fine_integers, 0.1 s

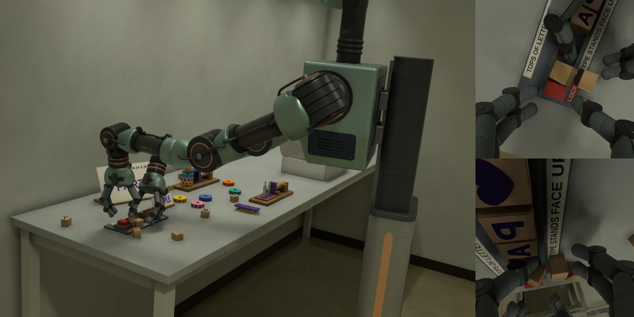R 611 26 789, -8 58 -81, -98 8 16, 37, tips 0 -27 145, 12 27 147, -12 27 147. L 650 86 822, -2 -13 -99, -99 -15 4, 38, tips 0 28 146, 12 -28 147, -12 -27 146. Base. Camera -137 1361 1346, 32 -92 -22, -94 -34 8
61138,2585,78902,-17909,20317,7307,3718,0,-2742,14529,1151,2686,14675,-1152,2686,14675,65016,8585,82207,22959,-19676,1054,3805,0,2765,14552,1151,-2760,14654,-1152,-2740,14643,0,0,0

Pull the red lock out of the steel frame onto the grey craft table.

61102,2665,78410,-17918,20335,7304,3743,0,-2819,14596,1151,2658,14702,-1151,2659,14702,65054,8624,80934,22949,-19699,1067,3804,0,2821,14541,1152,-2749,14664,-1152,-2775,14657,-4,7,3
